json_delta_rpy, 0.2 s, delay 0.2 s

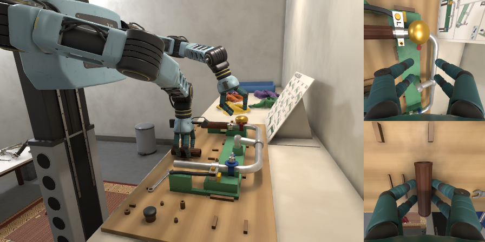R 326 108 32, 0 0 -100, -1 -100 0, 27, tips 19 -22 131, 19 21 131, -19 21 131, -19 -22 131. L 503 264 161, 37 -1 -93, 93 -1 37, 40, tips 18 28 131, 19 -28 131, -19 -28 131, -19 28 131. Base. Camera 565 -635 364, -30 92 -26, 95 30 -6

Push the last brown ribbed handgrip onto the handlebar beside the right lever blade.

{"right": {"position": {"x": 0.3, "y": 0.8, "z": 4.5}}}
